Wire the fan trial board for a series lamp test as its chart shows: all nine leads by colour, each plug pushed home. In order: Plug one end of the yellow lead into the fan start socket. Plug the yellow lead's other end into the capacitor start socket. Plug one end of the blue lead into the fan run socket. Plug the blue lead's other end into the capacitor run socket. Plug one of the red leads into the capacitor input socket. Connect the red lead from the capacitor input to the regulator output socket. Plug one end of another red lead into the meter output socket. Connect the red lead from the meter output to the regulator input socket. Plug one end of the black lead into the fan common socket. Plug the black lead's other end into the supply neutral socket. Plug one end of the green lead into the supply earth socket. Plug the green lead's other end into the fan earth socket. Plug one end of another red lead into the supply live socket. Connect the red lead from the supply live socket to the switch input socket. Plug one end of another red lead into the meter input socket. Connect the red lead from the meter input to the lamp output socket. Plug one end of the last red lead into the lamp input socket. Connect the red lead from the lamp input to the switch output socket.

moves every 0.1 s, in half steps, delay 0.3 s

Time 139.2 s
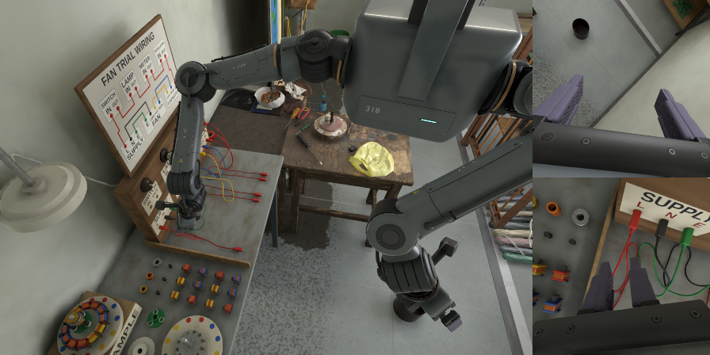C549 R410724394458591506474481595024e442609445 L578661306552585502539478411094e597556328

R550510492491434471500
R550512492488434475500
R548516493484434478500
R548516493481434481500
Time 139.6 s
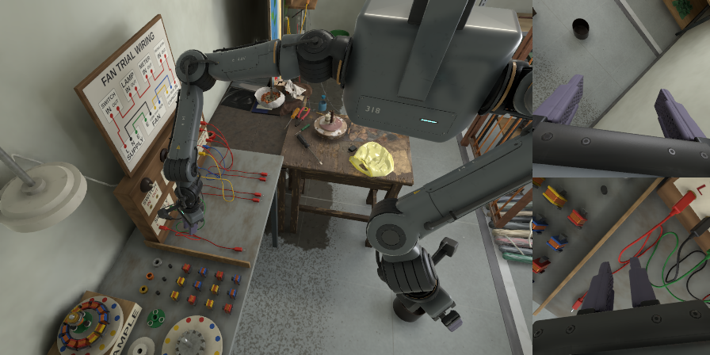C549 R420725391483598491429494571024e442606452 L578661306552585502539478411094e597556328

R548518493478434484500e501502497
R545520496477434487500e498508486
R544520494475434487500
R542520495472436490500
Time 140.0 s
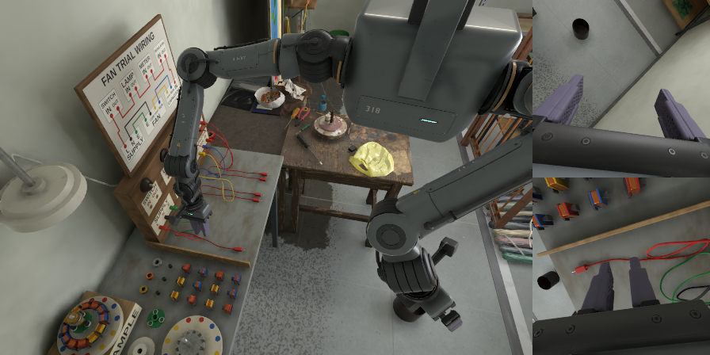C549 R431728390508597478405514527024e442606455 L578661306552585502539478411094e597556328

R539522498470436491500
R537524498468436492500
R533524498466438492500
R529524499464440493500
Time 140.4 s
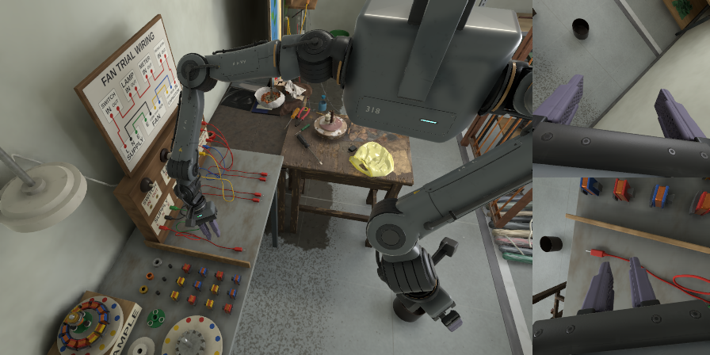C549 R441732388530590469406522475024e442608452 L578661306552585502539478411094e597556328

R525522498465446495500
R521524500467454496500
R517526501473466496500
R515526501482478497500
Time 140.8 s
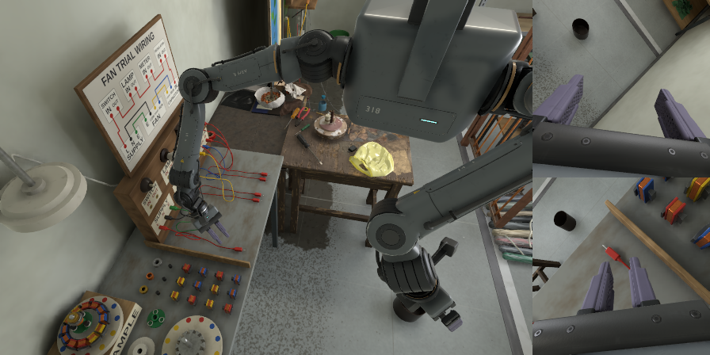C549 R448737388551580467431515430024e443615444 L578661306552585502539478411094e597556328

R509518501491490499500
hold
hold
hold
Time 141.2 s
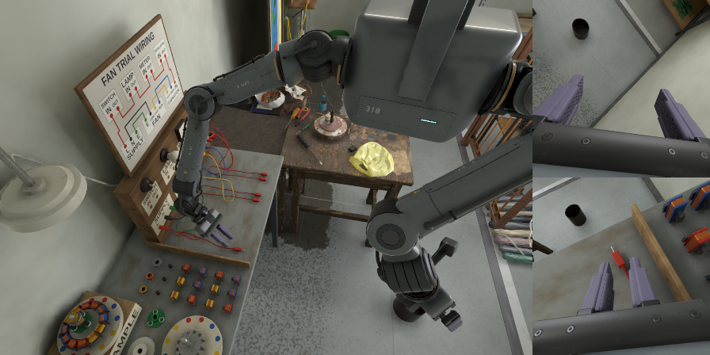C549 R452743388562571467453500412024e446623438 L578661306552585502539478411094e597556328

hold
hold
R517510493502500499500
R532520488
R535528484
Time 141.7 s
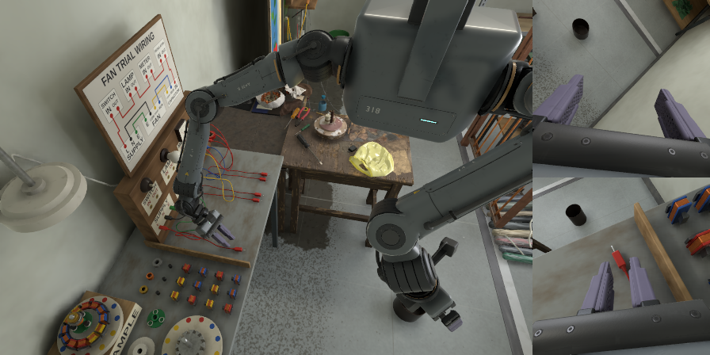C549 R453744388562571467454499411024e446624437 L578661306552585502539478411094e597556328

R524530490500502500500
R511526494
R504518499500500500476
R501508497
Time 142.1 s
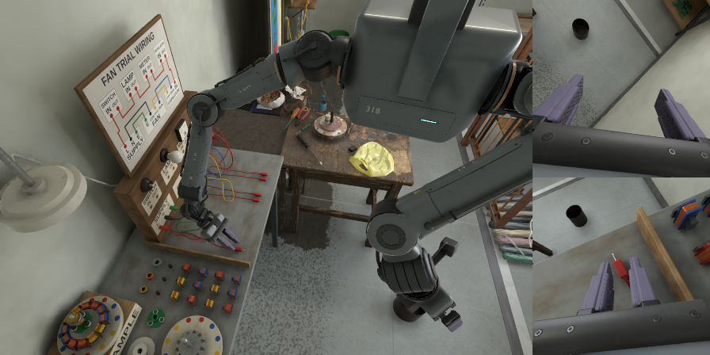C549 R458747386563571468454500411024e447627435 L578661306552585502539478411094e597556328

hold
hold
R499500503
hold
